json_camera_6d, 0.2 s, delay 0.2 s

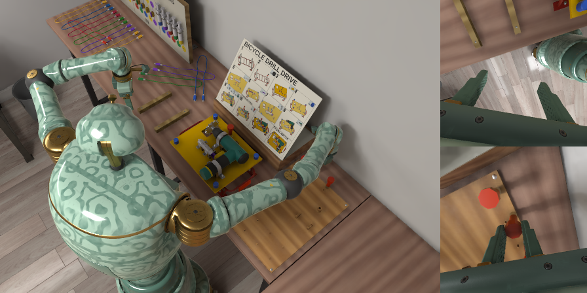R 381 76 1496, 1 56 83, 88 -39 26, 25. L -352 -188 1486, 1 56 83, 13 82 -56, 81. Base. Camera 1349, 0 -56 -83
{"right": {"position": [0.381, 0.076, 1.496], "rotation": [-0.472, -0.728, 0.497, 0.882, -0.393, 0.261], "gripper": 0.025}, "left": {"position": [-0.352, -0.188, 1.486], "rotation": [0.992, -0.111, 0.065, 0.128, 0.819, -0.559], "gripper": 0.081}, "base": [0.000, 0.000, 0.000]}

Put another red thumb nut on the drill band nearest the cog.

{"right": {"position": [0.381, 0.069, 1.484], "rotation": [-0.471, -0.729, 0.497, 0.882, -0.392, 0.260], "gripper": 0.015}, "left": {"position": [-0.352, -0.188, 1.486], "rotation": [0.992, -0.111, 0.065, 0.128, 0.819, -0.559], "gripper": 0.081}, "base": [0.000, 0.000, 0.000]}
